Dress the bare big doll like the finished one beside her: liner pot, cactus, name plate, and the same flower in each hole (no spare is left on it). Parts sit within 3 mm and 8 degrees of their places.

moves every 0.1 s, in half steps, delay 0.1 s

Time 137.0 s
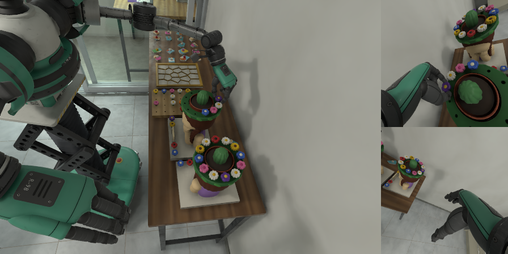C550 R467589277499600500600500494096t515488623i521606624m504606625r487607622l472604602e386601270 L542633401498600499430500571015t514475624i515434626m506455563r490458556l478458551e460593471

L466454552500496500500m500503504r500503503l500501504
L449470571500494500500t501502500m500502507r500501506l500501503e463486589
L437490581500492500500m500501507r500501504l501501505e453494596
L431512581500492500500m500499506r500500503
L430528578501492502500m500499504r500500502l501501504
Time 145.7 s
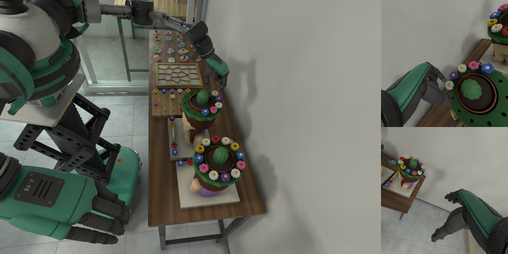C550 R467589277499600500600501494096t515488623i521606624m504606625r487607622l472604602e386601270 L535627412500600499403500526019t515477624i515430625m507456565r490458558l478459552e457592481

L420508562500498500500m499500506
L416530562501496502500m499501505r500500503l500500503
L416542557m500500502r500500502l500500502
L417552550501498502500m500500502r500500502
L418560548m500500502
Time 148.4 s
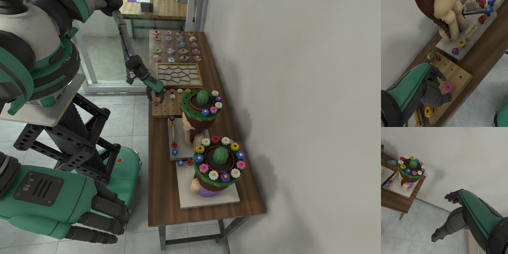C550 R467589277500600500600500494096t515488623i521606624m504606625r487607622l472604602e386601270 L472688446500600499402500520021t515478624i515428625m506457574r490459566l479461559e411601520

hold
L500500500
hold
Lt500498500i500503500
L500500500500498500500t500496500i500505500
L500500500500496500500i500505500
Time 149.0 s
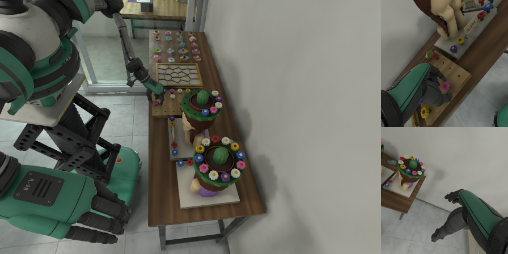C550 R467589277500600500600500494096t515488623i521606624m504606625r487607622l472604602e386601270 L472690446500600499402500520019t515478624i515429625m506457574r490459566l479461559e412603519

L500500500500494500500t500496500i500505500
Lt500497500i500505500
L502498499500496500500t500497501e508496499
L502496499500494500500t500501500i500502499
L500480500t501496499i501506498m500500499r500500499
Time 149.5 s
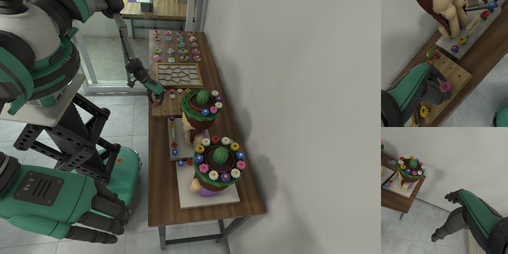C550 R467589277500600500600500494096t515488623i521606624m504606625r487607622l472604602e386601270 L472690446500600499401500516013t515474625i515435626m506457574r490459566l479461559e412603519

L500464500t501489497i501511497m500500497r500500497l500500497
L503446501500498500500t502485496i502513496
L506434499500496500500t501486496m500500497r500500497
L519420494500490500500t501486496i502513496m500500497r500500497l501500498
L533408492500484500500m500500497l501499498
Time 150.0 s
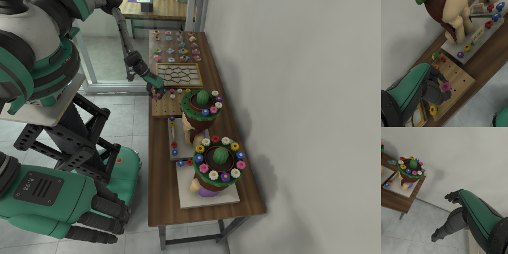C550 R467589277500600500600500494096t515488623i521606624m504606625r487607622l472604602e386601270 L473678446500600499401500513011t515473624i516436625m506456571r490459563l479460557e411599520

L546404486500480500500m500500497r500500497l500499498
L554408483501478502500
L561412479501480502500m500500497r500500497l500500498
L565414478500480500500
L568418476500482500500m500500497r499499497l500499498e568498465
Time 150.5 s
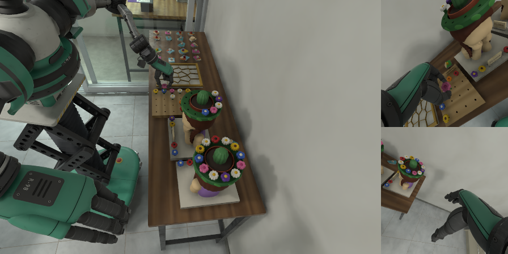C550 R467589277500600500600500494096t515488623i521606624m504606625r487607622l472604602e386601270 L485655442500600499400500495011t515473624i515436625m506456566r491459559l479460553e419597518

L571422473500484500500e572494459
L576426468502486499500
L577430466502488499500m500499498r500499499l500499499
L579436462500490500500
L582442459499492498500
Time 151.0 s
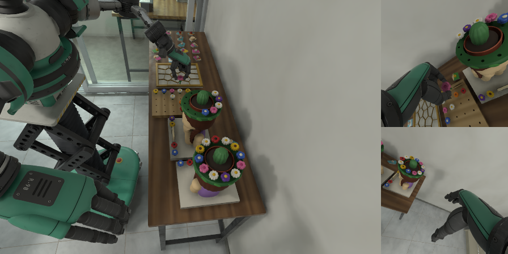C550 R467589277500600500600500494096t515488623i521606624m504606625r487607622l472604602e386601270 L504636434499600499402499482011t515473624i515436625m507456563r490458556l478458551e437597507

L584450452499494498500
L584460447e561482427
L581474442502496499500
L575490442
L555504451
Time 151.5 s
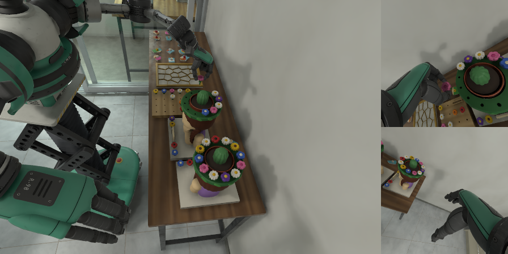C550 R467589277500600500600500494096t515488623i521606624m504606625r487607622l472604602e386601270 L525626421499600499403499478011t515473624i515436625m507455562r490458556l478458551e453594489

L535512467
L517510484
hold
hold
hold
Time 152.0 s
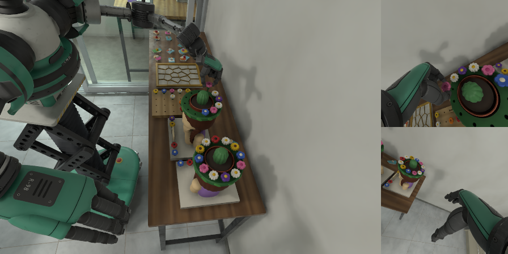C550 R467589277500600500600500494096t515488623i521606624m504606625r487607622l472604602e386601270 L531627415499600500403499478011t515473624i515436625m507455562r490458556l478458551e458594478

hold
L500504500497500499500
L500508500
L501510502
L500510500
L500510500
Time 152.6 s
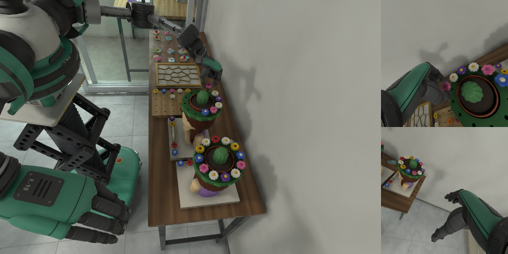C550 R467589277500600500600500494096t515488623i521606624m504606625r487607622l472604602e386601270 L532629415500600498403500478011t515473624i515436625m507455562r490458556l478458551e457594479

L500510500
L500510500
L500510500
L500510500
L500510500
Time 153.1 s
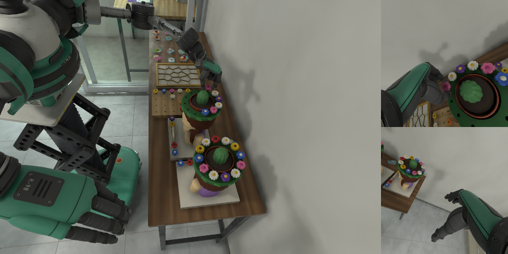C550 R467589277500600500600500494096t515488623i521606624m504606625r487607622l472604602e386601270 L532631415500600498403500478011t515473624i515436625m507455562r490458556l478458551e457596479

L498510501
L498510501
hold
L500502500
hold
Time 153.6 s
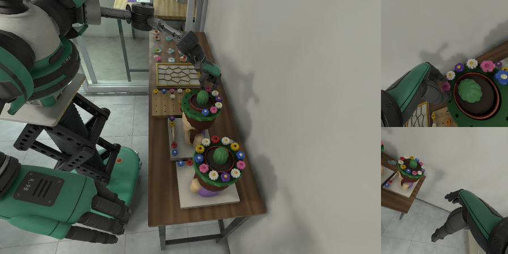C550 R467589277500600500600500494096t515488623i521606624m504606625r487607622l472604602e386601270 L532634415500600498403500478011t515473624i515436625m507455562r490458556l478458551e457597479

hold
L500500500500502500500t500493498i501507498
L500500500500504500500t501500500i500501500
L498500501500504500500t500501500i500499500
L498496501500504500500t500501500i500498500
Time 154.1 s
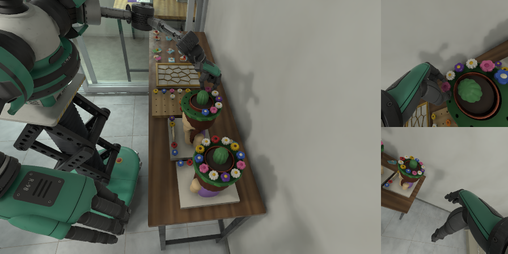C550 R467589277500600500600500494096t515488623i521606624m504606625r487607622l472604602e386601270 L532634415500600498402500479013t515473624i515436625m507455562r490458556l478458551e457597479

L498482501500504500500t500502500i500498500
L496466506500504500500t500503500i500498500
L484464523503508501500t500504500i500495500m500501504r500500503l501502502
L469474543504512500500i500495500m500501506r500501504l500501503e477484552
L453498561504518500500m500500506r500503505l501502505
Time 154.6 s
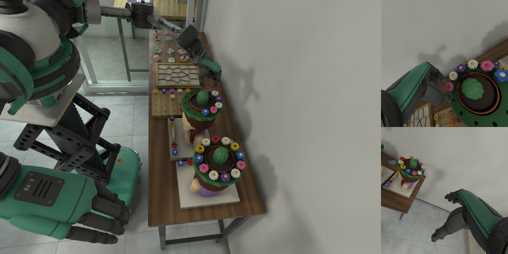C550 R467589277499600500600500494096t515488623i521606624m504606625r487607622l472604602e386601270 L530629417500600499401500483018t515477624i515432625m507456563r490458557l478458551e456595482

L444524571504524500500m500500506r500501506l500501503
L441548573505528502500i500499500m500500506
L443560567507530501500m500500502r500499503l500500502
L446568561509532500500m500500502r500500502
L449572558509534500500m500500502
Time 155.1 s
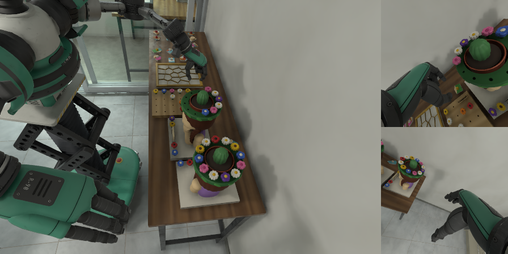C550 R467589277500600500600500494096t515488623i521606624m504606625r487607622l472604602e386601270 L517636434501600504400500504021t515479624i515428625m507456573r490459564l478460556e442596502

L450574555508534499500l500500502
L449578553506534499500
L451582553506534499500
L454582549508534499500l501501501
L458584547507532497500
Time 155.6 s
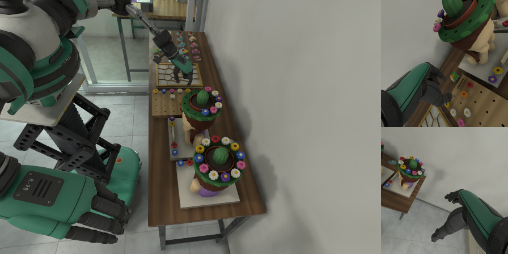C550 R467589277500600500600500494096t515488623i521606624m504606625r487607622l472604602e386601270 L504655448504599511406500534022t515479624i515427625m507457574r490460566l478460559e424597515

L459586545505530496500
L462586541505526498500
L465580535505522498500
L475562527504516498500
L483546516502510499500
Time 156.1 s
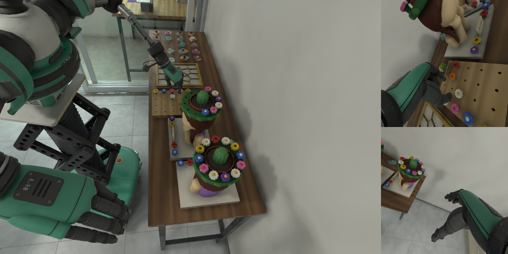C550 R467589277500600500600500494096t515488623i521606624m504606625r487607622l472604602e386601270 L495677459510598515417500556022t515479624i515427625m507457574r490460566l479461560e414597520

L493524508
hold
hold
hold
L500514500
L500530500e511506495
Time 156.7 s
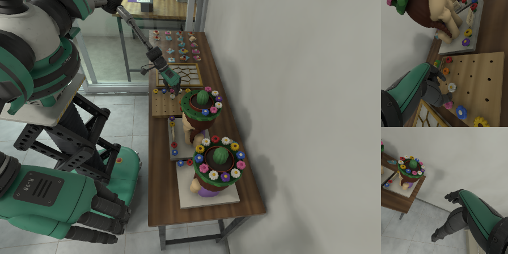C550 R467589277500600500600500494096t515488623i521606624m504606625r487607622l472604602e386601270 L493683461511598515420500560022t515479624i515427625m507457574r490460566l479461560e412598520

L500538500
L502530499
L500520500
L500506500
hold
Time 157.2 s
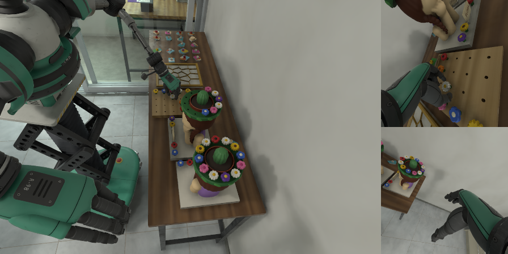C550 R467589277500600500600500494096t515488623i521606624m504606625r487607622l472604602e386601270 L493690461511598515420500560022t515479624i515427625m507457574r490460566l479461560e415600519

hold
L500500500499502498500t500498500i500502500
L500500500499504498500t500493500i500505500
L500500500500506500500t500496500
Lt500497500i500505500
L502498499500504500500t500497500i500505500
